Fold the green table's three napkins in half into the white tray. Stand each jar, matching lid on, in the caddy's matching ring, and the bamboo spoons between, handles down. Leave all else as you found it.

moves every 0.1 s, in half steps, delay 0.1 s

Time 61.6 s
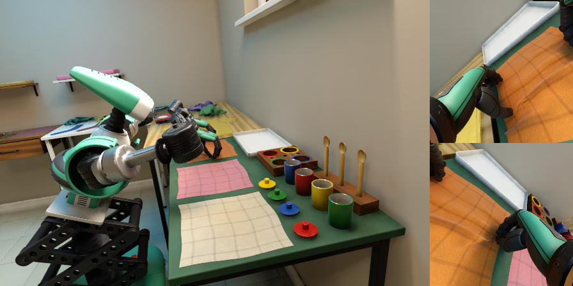C518 R488602511506600501599494516003t515540623i521558625m504559625r488554622l472556609e473557421 L477602559508600501401508485072t515497624i521409626m504409626r488409622l473408608e388573614

L512504503
L512504503
L513504504t500495501
L514504503t500493501
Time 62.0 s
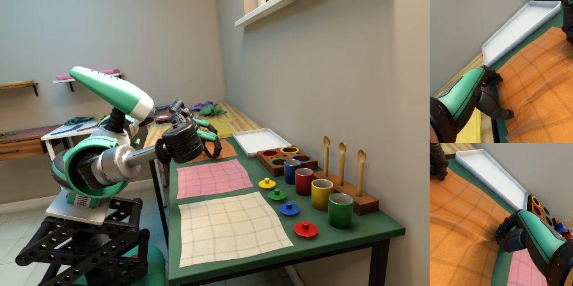C518 R487602511506600501599494516003t515540623i521558625m504559625r488554622l472556609e473557421 L479603559508600501401508485078t515502624i521409626m504409626r488409622l473408608e390573614

L514504503t500492501
L514504503t501490501
L513504504t501489501
L513502504t501488501
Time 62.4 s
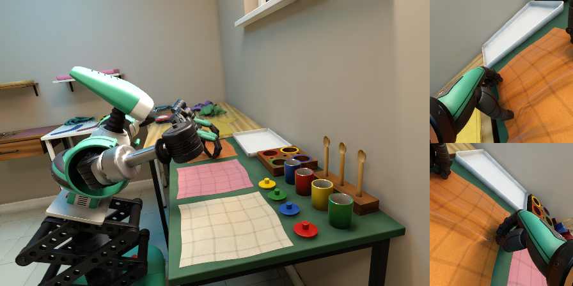C518 R487602511506600501599494516003t515540623i521558625m504559625r488554622l472556609e473557421 L481603560507600501401508485079t514503624i521409626m504409626r488409622l473408608e392573613

L515504505t501487501
L516504503
L514504503t501489501
L514504503
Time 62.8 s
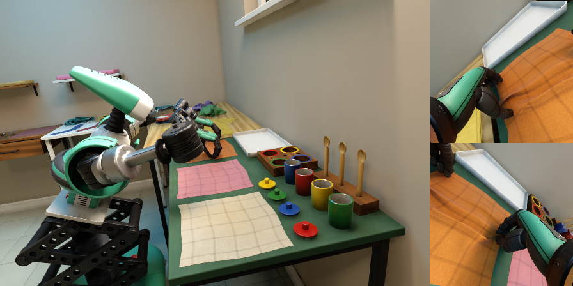C518 R487602511506600501599494516003t515540623i521558625m504559625r488554622l472556609e473557421 L484603560507600501401507485074t515498624i521409626m504409626r488409622l473408608e394573613

L512504503
hold
hold
Lt501492500
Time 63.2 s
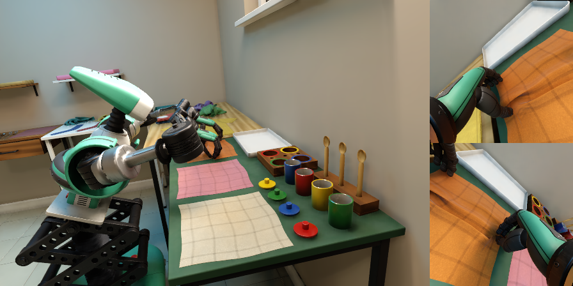C518 R487602511506600501599494516003t515540623i521558625m504559625r488554622l472556609e473557421 L485602561507600501401508485072t515496625i521409626m504409626r488409622l473408608e395573613

hold
L500504500t501496500m500501500r500504500l500503501
L494504499t500491500i500505500m500503499r500506500l500505501
L490506497t500499500i500499500m501500500r500502500l500502501
L487506496500500500500t500491500i500504500m500503500r500503500l500503500
L486506497t500501500i500501500r500499500l500499500
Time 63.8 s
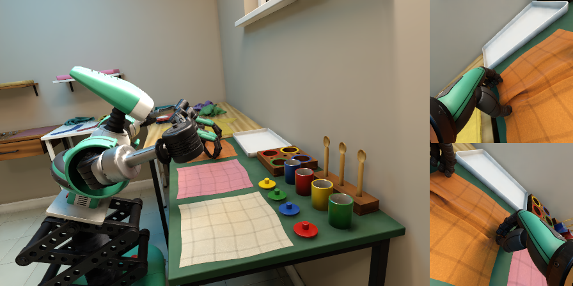C518 R487602511506600501599494516003t515540623i521558625m504559625r488554622l472556609e473557421 L484603560508600501401508485065t515491624i521411626m504411625r488413622l473411609e394573613

L486506497t501497500i500503500m500502500r500504500l500504500
L486506497500500500500t500505500i500502500m500503500r500501500l500501500
L484506497t500508500l500501500
L484506497499500502500t500503500i500499500m501500500r500501500l500501500
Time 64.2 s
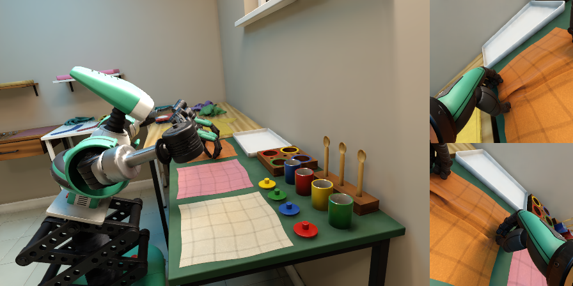C518 R488602511506600501599494516003t515540623i521558625m504559625r488554622l472556609e473557421 L481603560507600501401508485055t515484624i521414626m504414625r488416622l473414609e392573613

L484506497t500507501i500502500m500502500r500501500l500501500
L482506496t500503501i500499500m500501500r500503500l500503500
L482508496t500506501i500504500m500504500r500501500l500501500
L484508497t500505500i500504500m500504500r500502500l500502500
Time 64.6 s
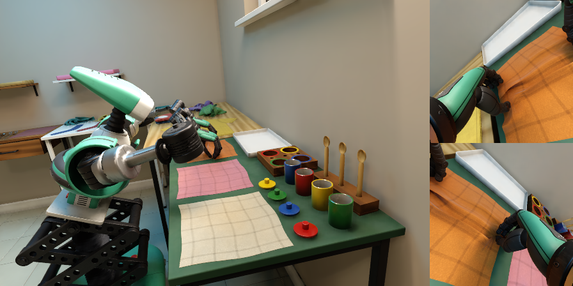C518 R488602511506600501599494516003t515540623i521558625m504559625r488554622l472556609e473557421 L478603559507600501401507485051t515481624i521415626m504416625r488417622l473416609e390573614

L484508497499500502500
L482508496t500504501i501500500m500501500r500503500l500503500
L482506496t500508501i500503500m500502500
L482506496501500503500t500505501i500501500m500501500r500504500l500503500
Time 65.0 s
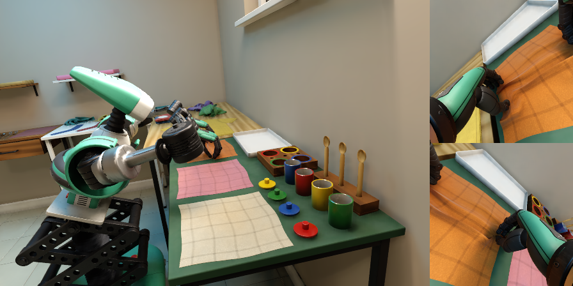C518 R488602511506600501599494516003t515540623i521558625m504559625r488554622l472556609e473557421 L475603559507600501401507485043t515477623i521418626m504419625r488419622l473418609e388573614

L482506496t500509501i500504500m500503500r500502500l500501500
L487506496t500510501
Lt500512501
Lt500514501
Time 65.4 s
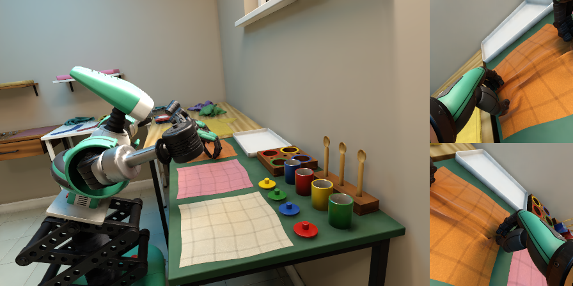C518 R488602511506600501599494516003t515540623i521558625m504559625r488554622l472556609e473557421 L473603559506600501401506484040t515477623i521422626m504422625r488422622l473420609e386573614

Lt500514501
Lt500515501
Lt500514501
Lt500518501i500497500m500497500r500497500l500497500
Lt500518501
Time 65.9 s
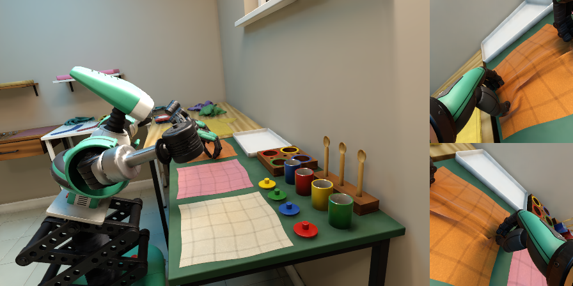C518 R488602511506600501599494516003t515540623i521558625m504559625r488554622l472556609e473557421 L473603559506600501401506484045t515482624i521422626m504422625r488422622l473419609e386573614

Lt500519500r500497500
hold
L496508500t500519499i500497500m500496500r500496500l500496500
L496506500t500518498i500496500
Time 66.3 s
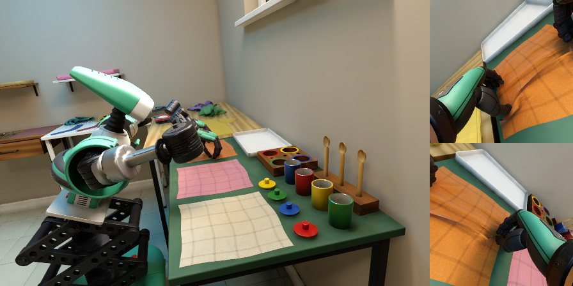C518 R488602511506600501599494516003t515540623i521558625m504559625r488554622l472556609e473557421 L473603559506600501401506484054t515489625i521419626m504419625r488418622l473417609e386573614

Lt500517498
L496506498
Lt500508499
Lt501504500
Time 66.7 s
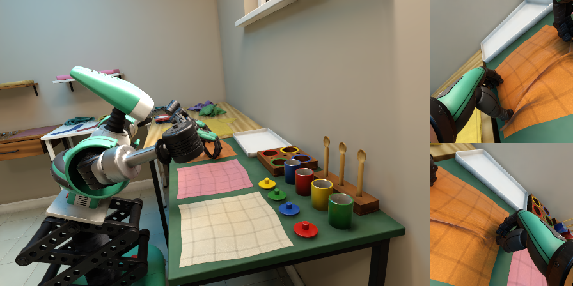C518 R488602511506600501599494516003t515540623i521558625m504559625r488554622l472556609e473557421 L472603559505600501401505484070t515500624i521415626m504416625r488415622l473413609e386573614

Lt501501500
Lt501500500
L498506499t501498500
Lt501497500
Lt501495500
Lt501494500
Lt501493500
Lt501492500
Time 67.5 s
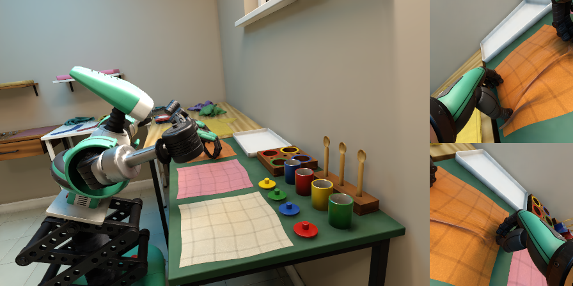C518 R487602511506600501599494516003t515540623i521558625m504559625r488554622l472556609e473557421 L472603558505600501401505485067t514498624i521415626m504415625r488415622l473413609e386573614

Lt501491500
Lt502490500
Lt502494501i500497500m500496500r500496500l500497499
L502504501t502494501
Lm500497500
Lt502493501
Lt502497501i500496500m500497500r500496500l500497499
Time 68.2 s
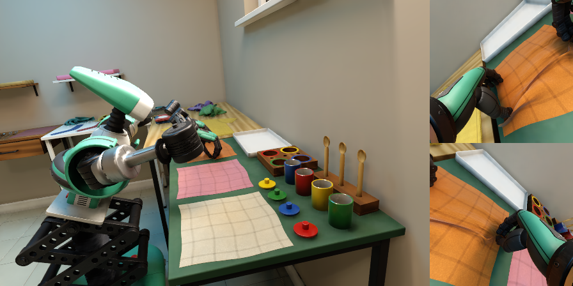C518 R487602511506600501599494516003t515540623i521558625m504559625r488554622l472556609e473557421 L472603558505600501401505485068t515496624i521413626m504412625r488411622l473410608e386573614

hold
Lt502498501m500497500
Lt502498500
L502504501t502502500i500496500m500496500r500497500l499497499
Lt502503500
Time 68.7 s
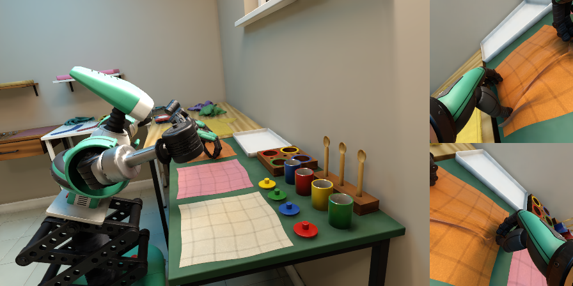C518 R487602511506600501599494516003t515540623i521558625m504559625r488554622l472556609e473557421 L472603558505600501401505485073t515496625i521409626m504409625r488408622l473407608e386573614

Lt501503500r500497500
Lt501504500l500499500
Lt501504500
L498506499t501505500
hold
Lt501506499
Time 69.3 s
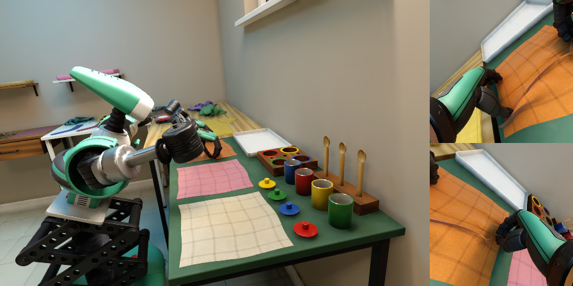C518 R487602511506600501599494516003t515540623i521558625m504559625r488554622l472556609e473557421 L472603559505600501401505485077t515498625i521405626m504405625r487405622l472404607e386573614

hold
Lt500501499i500503500m500503500r500503500l500502501
L495506497500500500500t500496500r500506500l500505502
L493506496t500501500i500499500m500501500r500501500l500501500
L492506498500500500500t500498500i500504500m500504500r500504500l500503501
L492506498t500498500m500505500r500505500l500505501
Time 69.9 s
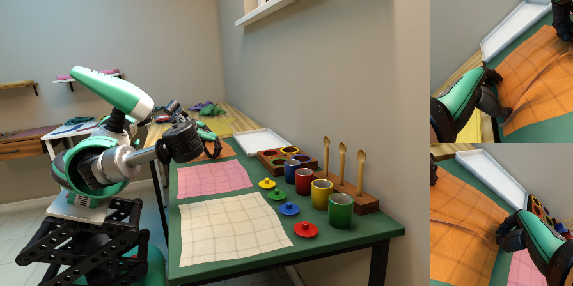C518 R487602511506600501599494516003t515540623i521558625m504559625r488554622l472556609e473557421 L472603558505600501401505484073t515495625i521407626m504408625r488409622l472408608e386573614

L492506498499500502500i500503500r500504500
L494506499t500498500i500503500m500505500r500505500l500507501
L494506499t501498500i500503500m500505500r500505500
L492506498500500500500t500498500i500508500m500505500l500505500
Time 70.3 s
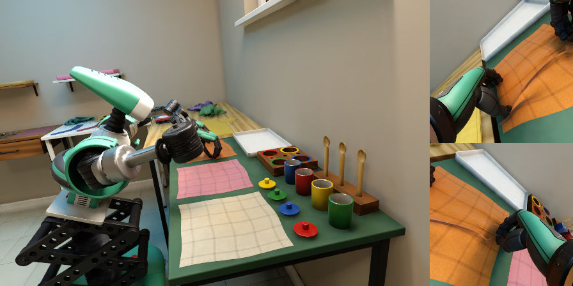C518 R487602511506600501599494516003t515540623i521558625m504559625r488554622l472556609e473557421 L471603558504600501401504484064t515491625i521411626m504413625r488413622l472413609e385573614

L492506498t500497500i500509500m500505500r500505500l500504500
L494506499499500502500t500497500i500511500m500505500r500505500l500505500
L494506499t501497500i500504500m500505500r500505500l500504500
Lt500497500i500504500m500505500r500505500
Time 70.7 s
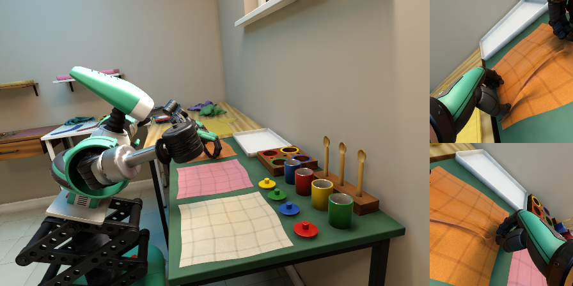C518 R487602511506600501599494516003t515540623i521558625m504559625r488554622l472556609e473557421 L469603558503600500401503484050t515485624i521421626m504419626r488419622l472419609e385573614

L500506500t501497500i500504500m500501500r500505500l500503500
L506504501t502481497i499513498m500505499r500507500l500505500
L510504503t503467491i499519495m500509497r500506500l500506500
L512504503r500506500l500506500
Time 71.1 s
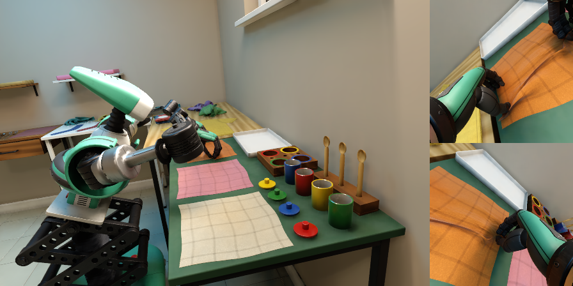C518 R487602511506600501599494516003t515540623i521558625m504559625r488554622l472556609e473557421 L469603558502600500401502484042t515483624i521428626m504423625r488426622l472424609e385573614

L513502502t501487496i500508498m500507499r500507500l500507500
Rt500497501 L511502501t498524506i501484503m500494502r500495500l500495500
L510502503t498527507i501483504
R500500500 L496498500l500492500
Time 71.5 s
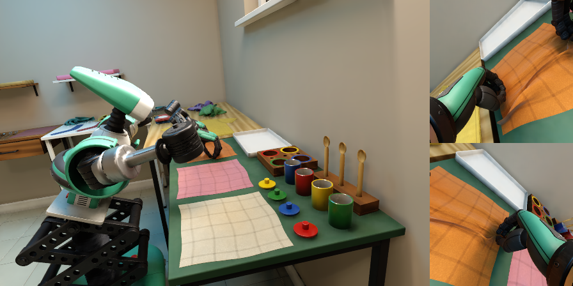C518 R488602511506600501599494516003t515540623i521558625m504559625r488554622l472556609e473557421 L472604558503600500401503484008t517459619i521439623m504432624r488432622l472430609e386573614

L492500498t499514502
Lt499511501
Lt499511501
Lt499510501
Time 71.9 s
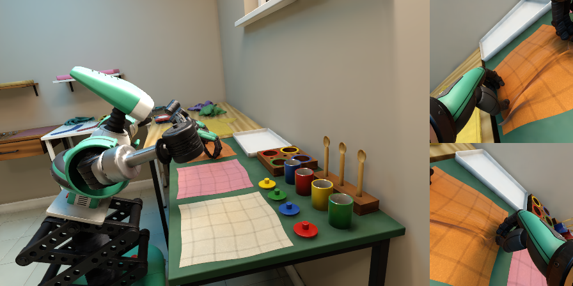C518 R488602511506600501599494516004t515539623i521558625m504559625r488554622l472556609e473557421 L471603558503600500401503484037t515477623i521425625m504425625r488425622l472422609e386573614

Lt499509501
Lt499509501
hold
L498504499498500504500
L498504499499500506500t500508501
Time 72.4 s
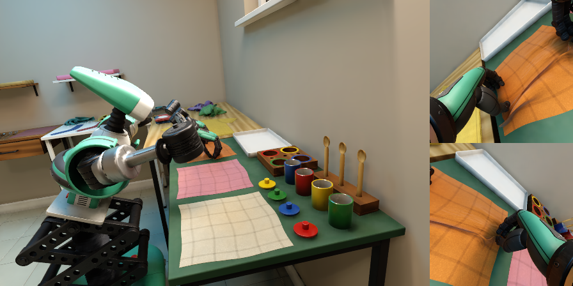C518 R488602511506600501599494516004t515539623i521558625m504559625r488554622l472556609e473557421 L471603558503600500401503484041t515481624i521425625m504425625r488425622l472422609e386573614

L498504499498500508500
L498504499498500508500t500507501
L498504499497500510500
L500506500497500510500t500504500
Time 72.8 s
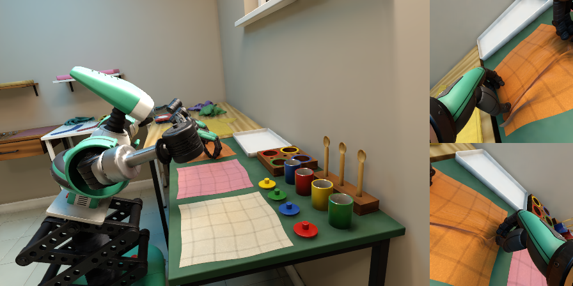C518 R488602511506600501599494516004t515539623i521558625m504559625r488554622l472556609e473557421 L471603558497600499401497484045t515485625i521425625m504425625r488425622l472422609e388573614

L504506502498500508500t500502500
L508506502
L512506503t500498500
L513506504t500495500m500499501
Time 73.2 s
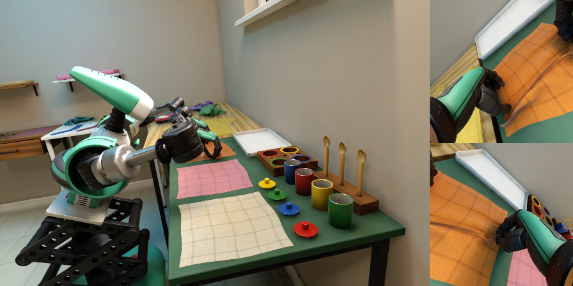C518 R487602511506600501599494516004t515539623i521558625m504559625r488554622l472556609e473557421 L473603558494600498401493484045t515487625i521428625m504426625r488425622l472422609e391573614

L515506505i500495501
L516506503t500496499i500493501
L516506503i500492501m499496501
L516506503i500491502m499495502
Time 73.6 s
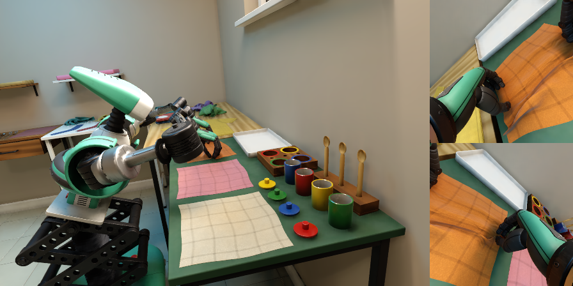C518 R487602511506600501599494516005t515539623i521558625m504559625r488554622l472556609e473557421 L475603559493600499401493484038t515482625i521430625m504428624r488425622l472422609e393573613

L517506506i500490501m499494502
L517506506i500489501m500493502
L518506504i500489501
L518506504i500489501m500493502
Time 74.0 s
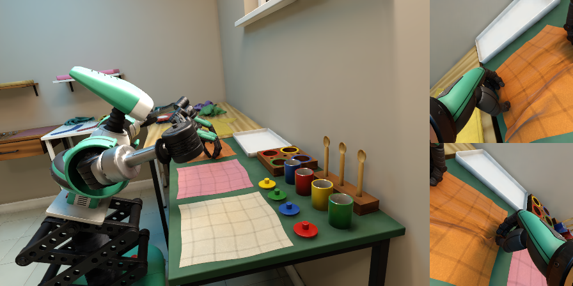C518 R487602510506600501599494516005t515538623i521558625m504559625r488554622l472556609e473557421 L478603559493600499401493484039t515482624i521427625m504427625r488425622l472422609e396573613

L516508503m500493502
L515508505
L517506506i501491501
L518506504m500493502
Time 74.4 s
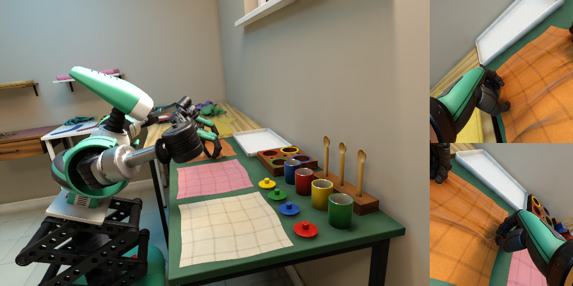C518 R487602510506600501599494516005t515538623i521558625m504559625r488554622l472556609e473557421 L481603560494600499401493484041t515481624i520425625m504426625r488425622l472422609e398574612

L518508504m500493501
L517508506
L513508504
Li500495500
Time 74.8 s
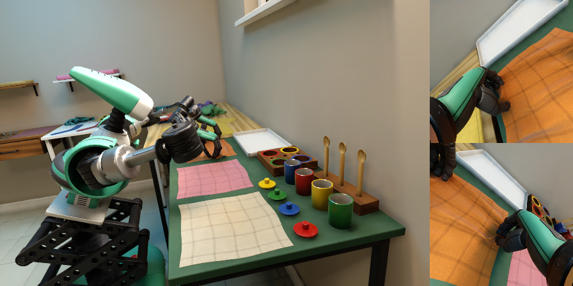C518 R487602510506600501599494516005t515538623i521558625m504559625r488554622l472556609e473557421 L485603560494600499401494484045t515481624i521421626m504422626r488425622l472422609e400574612

Li500496500m500497501
Li500497500m500498501
hold
L496500500501500498500i500498500m499499501
L489490499501500494500i500499500
L479486498503500490500i500502500
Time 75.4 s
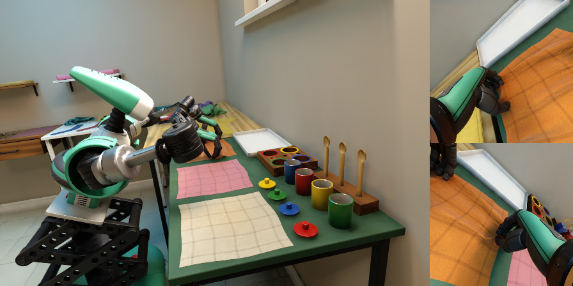C518 R487602511506600501599494516006t515538624i521558625m504559625r488554622l472556609e473557421 L485603560495600499401495484045t515482624i521420626m504422626r488425622l472422609e400574612

L469490496503500488500i500504499m500502499
L471504495503500488500i500504500m501503499
L481516497502500492500m501503499
L492516498
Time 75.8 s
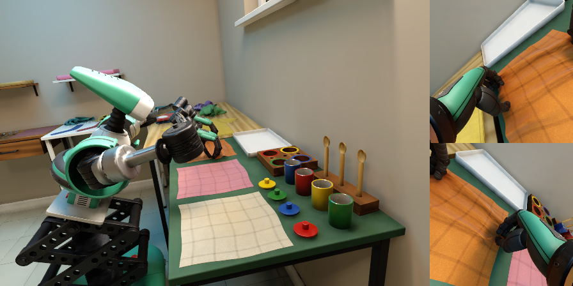C518 R488602511506600501599494516006t515537624i521558625m504559625r488554622l472556609e473557421 L480601560503600501401503484043t515482624i521424625m504423626r488425622l472422609e393574613

hold
L500504500
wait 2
L500504500t501501501
L500506500
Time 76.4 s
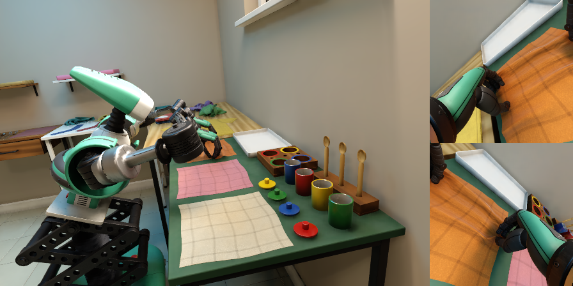C518 R487602511506600501599494516006t515538624i521558625m504559625r488554622l472556609e473557421 L479603560505600501401505484041t515481624i521425626m504424625r488425622l472422609e391574614

L500508500
hold
L504508502
L508508502
L510508503
L512508503
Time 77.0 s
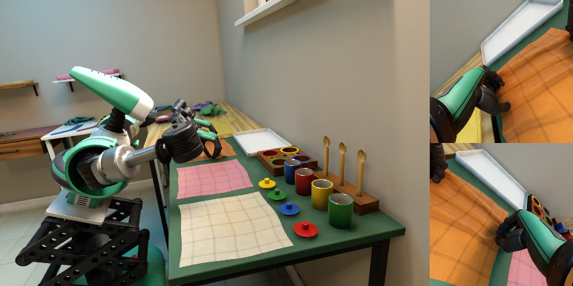C518 R487602511506600501599494516005t515538623i521558625m504559625r488554622l472556609e473557421 L480603560504600501401504484044t514484625i521425626m504424625r488425622l472422609e392574613

L513508504
L513508504t502495500
L513508504t502492500
L513508504t502489499
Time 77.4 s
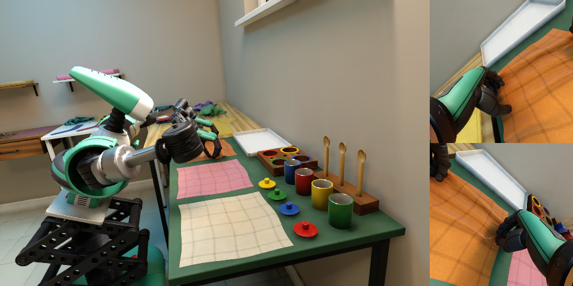C518 R487602510506600501599494516005t515538623i521558625m504559625r488554622l472556609e473557421 L482603560504600501401504484051t515490625i521425626m504424625r488425622l472422609e394575613

L516508503t502487499
L516508503t502485499
L514506503t502485499
L513508504t502484498
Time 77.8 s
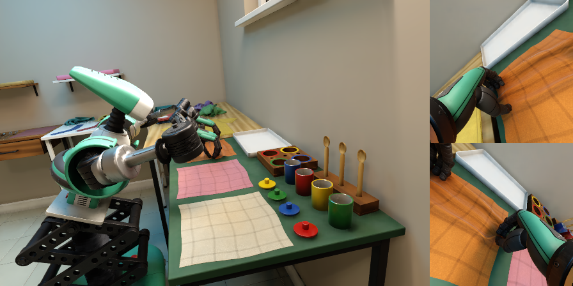C518 R487602511506600501599494516005t515538623i521558625m504559625r488554622l472556609e473557421 L484603561504600501401504484048t515487625i521425626m504424625r488425622l472422609e396575613

L513508504t501486498
L513508504t501488498
L512506503
hold
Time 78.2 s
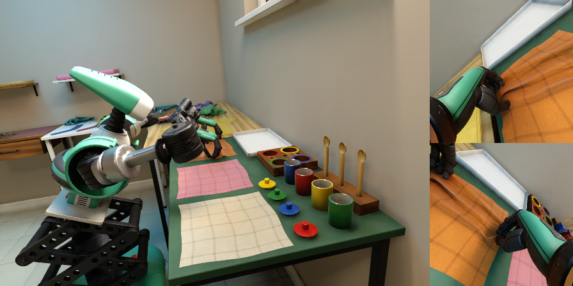C518 R487602511506600501599494516005t515538623i521558625m504559625r488554622l472556609e473557421 L486603561504600501401504484039t516478624i521425626m504424625r488425622l472422609e397575612

Lt500495499
Lt500497500
Lt500498500
L502504501501500494500t500499500
L498504499503500486500t500500501
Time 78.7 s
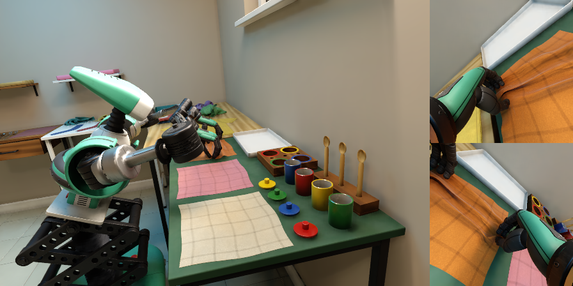C518 R487602511506600501599494516006t515538624i521558625m504559625r488554622l472556609e473557421 L487603561505600501401505484037t516476624i521425626m504424625r488425622l472422609e398575612

L494504499504500482500t500500501
L489506499504500482500t500501501
L486508497503500486500t500503501
L484510497503500490500t499506501
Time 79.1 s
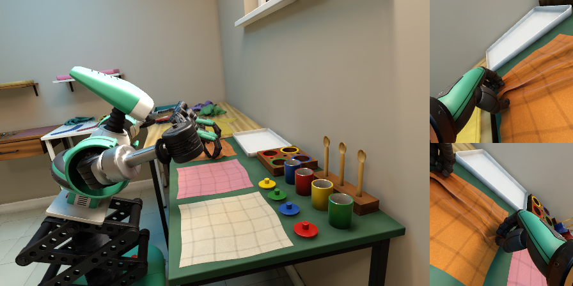C518 R487602510506600501599494516006t515538624i521558625m504559625r488554622l472556609e473557421 L486602561517599503403517485034t516474624i521425626m504424625r488425622l472422609e392575613

L484510497t499509501
L482510496t499513501
L482510496t499517502
L482510496t499519502
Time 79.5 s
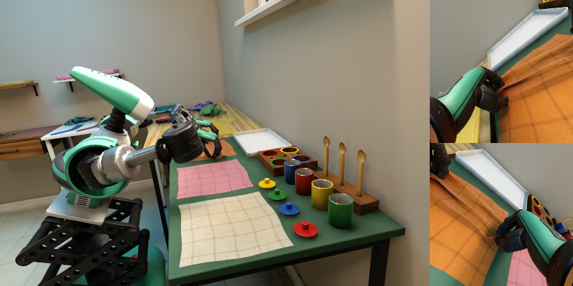C518 R488602511506600501599494516006t515537624i521558625m504559625r488554622l472556609e473557421 L483603561521598503403521484030t516470623i521425626m504424625r488425622l472422609e388576614

L482510496t499521502
L480510495t499523502
L480512495t498525502
L482514496498500504500t498526502
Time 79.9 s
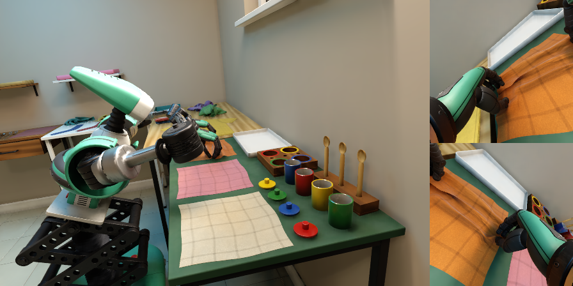C518 R488602510506600501599494516006t515537624i521558625m504559625r488554622l472556609e473557421 L479603560521598503403521485033t516473623i521425626m504424625r488425622l472422609e386575614

L486514497497500510500t498527501
L488514497497500514500t499528501
L492514498498500513500t499529501
Lt499529501
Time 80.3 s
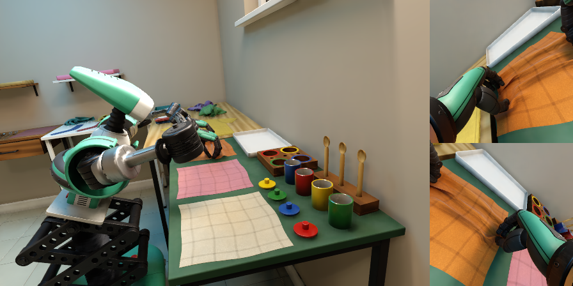C518 R488602510506600501599494516006t515538624i521558625m504559625r488554622l472556609e473557421 L477603560515599502403516484037t515477623i521425626m504424625r488425622l472422609e385575614

Lt499528500
hold
hold
L494518499499502506500
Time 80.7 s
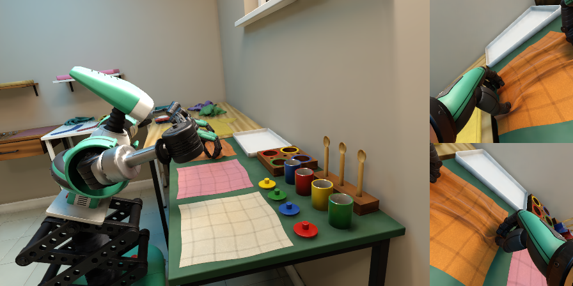C518 R487602510506600501599494516006t515538624i521558625m504559625r488554622l472556609e473557421 L477602560514599502402514484045t515484625i521425626m504424625r488425622l472422609e386575614

L494518499497502512500
L496516500497500516500t499519499
L496516498497500516500t499517499
L498512499499500511500t499515499
